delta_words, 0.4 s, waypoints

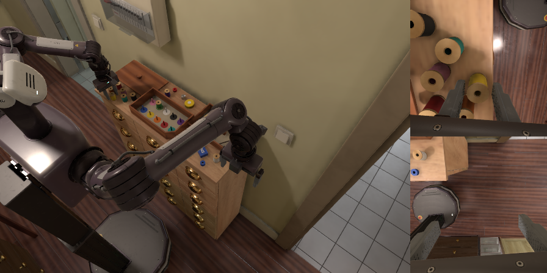R 90 808 410, 0 100 0, 81 0 -59, 110. L -500 1056 986, 0 100 0, -74 0 -67, 38. Base. Camera 1087, -2 83 56, 100 2 0

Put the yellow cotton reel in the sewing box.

R away 1 tipaway 0 L away 1 close 14 B500500500
